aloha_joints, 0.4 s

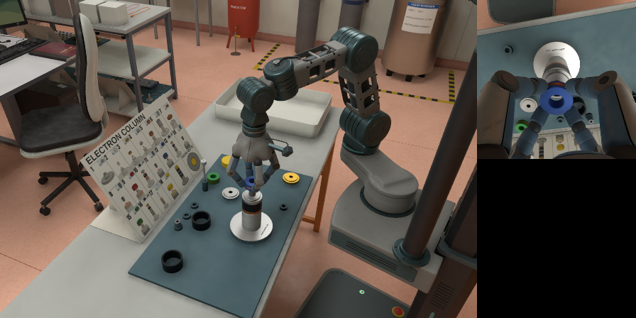R joints 32 -97 15 94 0 71 15, 364 259 200, 0 0 -100, 65 76 0, 38, tips 0 -29 157, 29 0 157, 0 28 157, -28 0 157. Torso joints 566. Camera -106 949 890, 48 -64 -59, -80 -60 0
[0.565, -1.695, 0.261, 1.645, 0.000, 1.237, 0.261, 0.24, 0.000, -0.029, 0.157, 0.029, 0.000, 0.157, 0.000, 0.028, 0.157, -0.028, 0.000, 0.157, 0.566]

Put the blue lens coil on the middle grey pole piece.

[0.568, -1.694, 0.268, 1.652, -0.007, 1.219, 0.261, 0.15, 0.000, -0.019, 0.153, 0.012, 0.000, 0.150, 0.000, 0.012, 0.150, -0.011, 0.000, 0.149, 0.566]
